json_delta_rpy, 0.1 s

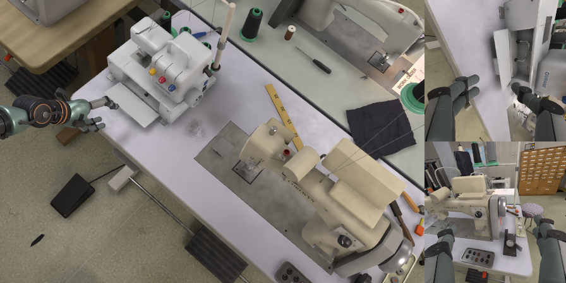R 623 -253 1009, 85 43 -30, 44 -90 -4, 126, tips 0 -75 146, 12 74 147, -12 74 147. L 461 562 821, 72 -5 -69, 69 -4 72, 54, tips 0 37 146, 12 -35 147, -12 -35 147. Camera 257 35 1860, 36 26 -90, 80 -58 15

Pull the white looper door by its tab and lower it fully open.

{"left": {"position": {"x": -1.9, "y": -1.1, "z": 5.7}, "rotation": {"roll": -0.1, "pitch": -0.6, "yaw": -0.2}, "grip": 0.60}}
